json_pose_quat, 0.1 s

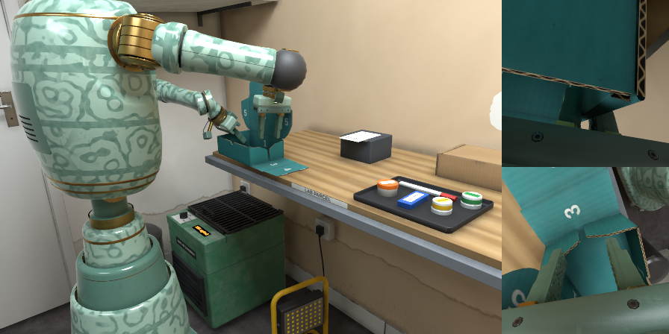R 466 -188 116, -9 11 -99, -94 31 12, 46. L 528 28 53, 66 -9 -74, 14 99 0, 9. Base. Camera -337 -1040 396, 61 73 -31, 75 -66 -5
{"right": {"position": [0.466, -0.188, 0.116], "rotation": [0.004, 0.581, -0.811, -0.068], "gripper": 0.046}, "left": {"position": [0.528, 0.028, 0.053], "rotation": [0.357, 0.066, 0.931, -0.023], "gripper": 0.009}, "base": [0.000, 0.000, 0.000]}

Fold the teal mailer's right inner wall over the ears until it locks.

{"right": {"position": [0.460, -0.223, 0.116], "rotation": [-0.003, 0.477, -0.867, -0.145], "gripper": 0.037}, "left": {"position": [0.528, 0.028, 0.050], "rotation": [0.356, 0.067, 0.932, -0.023], "gripper": 0.000}}
